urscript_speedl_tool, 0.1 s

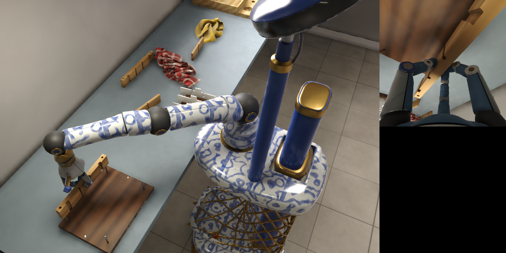R -403 1114 695, 7 100 5, -91 4 42, 12, tips 0 -21 145, 4 10 141, -6 9 141. Base. Camera 1232, 0 76 65, 100 1 0

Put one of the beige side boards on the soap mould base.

speedl(in_tool([-0.003, -0.001, 0.027, -0.02, -0.04, 0.00]), a=5)
rq_move(240)
set_thumb([0.000, 0.000, 0.000])
set_index([0.000, 0.000, 0.000])
set_middle([0.000, 0.000, 0.000])
set_base([0.000, 0.000, 0.00])
